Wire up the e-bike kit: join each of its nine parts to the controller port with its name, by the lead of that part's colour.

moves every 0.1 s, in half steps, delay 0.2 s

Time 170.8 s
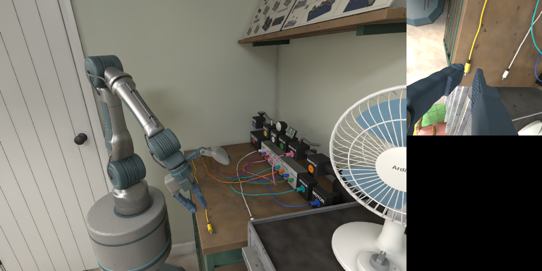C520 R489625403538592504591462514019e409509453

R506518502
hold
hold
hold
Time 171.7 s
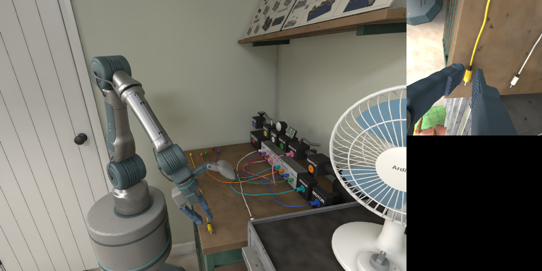C520 R492635403537593503592463514019e416510446

R508528502500498500495
R506522502
R504514501
R504510501
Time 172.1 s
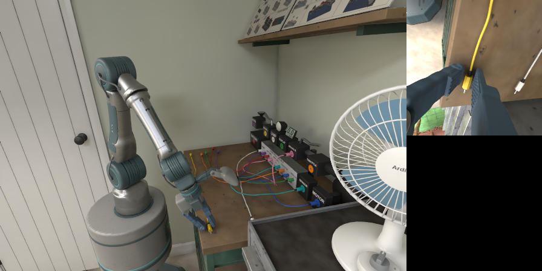C520 R494642403537593504592463515019e422511442

R501506503501500498495
hold
hold
hold
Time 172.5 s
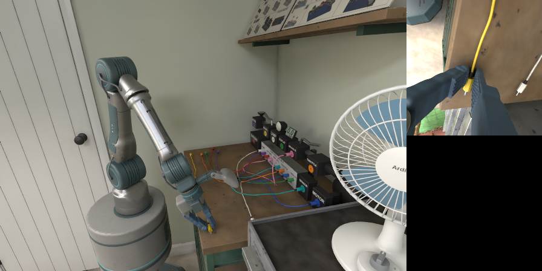C520 R494643403537593504592463515011e423511441

R503504503500500500497
hold
hold
R501504503
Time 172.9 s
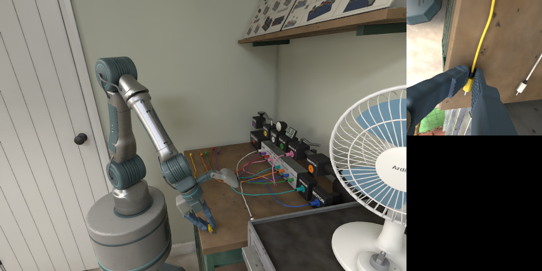C520 R494643403537593504592463515011e423511441

hold
R501502503
R501488503
R501468504500498500500
R505436510498492499500
R509408518497486501500
R516390528497480503500
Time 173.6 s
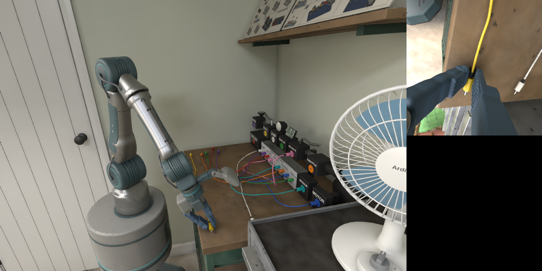C520 R495641403536593504592463515011e422511442

R522384537497474503500
R532388550497466503500
R540400564494460504500
R551422582494454504500
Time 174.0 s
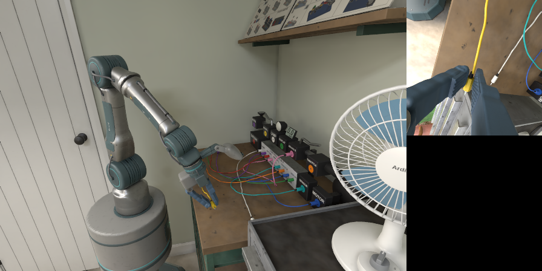C520 R499620408534594507589465528011e411509451

R560446595494450504500
R565472603494448504500
R568490608493448502500
R567500612494448500500
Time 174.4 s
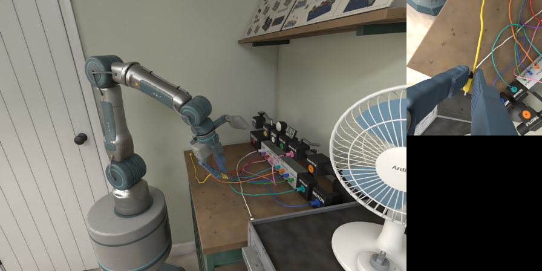C520 R507604421529595511579470553011e410509453

R567502612494448500500
R567504610494448500500
R569504611494448498500
R567504610495448496500
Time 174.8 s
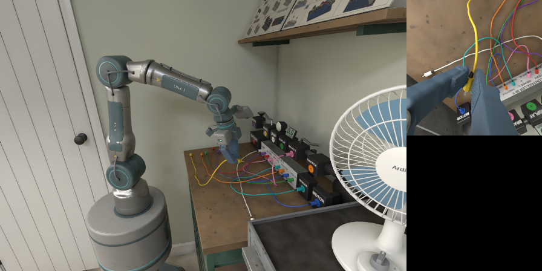C520 R523602446520597514551477583011e421510452

R567504610493448496500
R568510608493448496500
R569522604495450496500
R569544592497458497500
